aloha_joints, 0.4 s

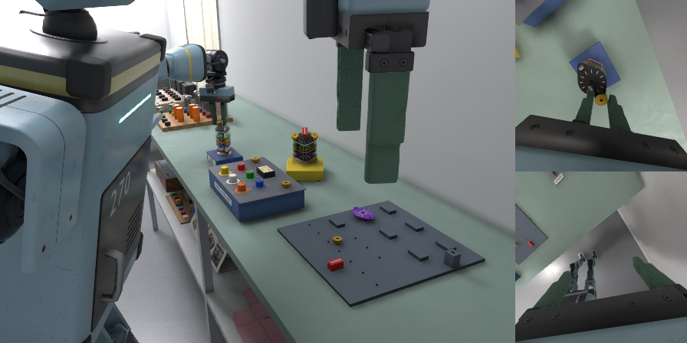R joints -3 139 35 99 137 -90 32, 397 -312 441, 0 0 -100, 0 -100 0, 110. L joints 113 106 -100 58 -91 88 -158, 151 826 147, 1 -1 -100, -94 35 -1, 25. Torso joints 491. Base. Camera 325 -639 547, -3 93 -37, 100 2 -4
[1.977, 1.853, -1.741, 1.018, -1.591, 1.533, -2.762, 0.23, -0.049, 2.426, 0.605, 1.732, 2.392, -1.573, 0.557, 1.00, 0.491, 0.000, 0.000, 0.000]

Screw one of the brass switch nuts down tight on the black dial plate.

[1.951, 1.853, -1.733, 1.024, -1.575, 1.522, -1.900, 0.23, -0.049, 2.426, 0.605, 1.732, 2.393, -1.573, 0.557, 1.00, 0.491, 0.000, 0.000, 0.000]
